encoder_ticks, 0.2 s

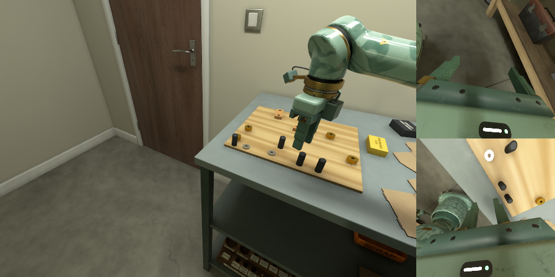R joints 130 59 -100 98 -119 122 -27, 531 -335 972, 0 0 -100, 41 -91 0, 34. L joints -1 26 -47 36 78 -77 45, -113 357 383, -86 -8 -51, -27 91 31, 110. Torso joints 184. Base. Head -14 34. Camera 224 -20 1234, 80 -20 -56, -25 -97 0
3522,2714,909,3159,698,3438,1741,34,2033,2344,1516,2457,2937,1168,2564,110,184,0,0,2048,1886,2439

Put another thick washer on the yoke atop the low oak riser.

3522,2716,910,3160,699,3437,1741,34,2032,2344,1515,2459,2936,1167,2567,110,184,-12,24,2085,1886,2439
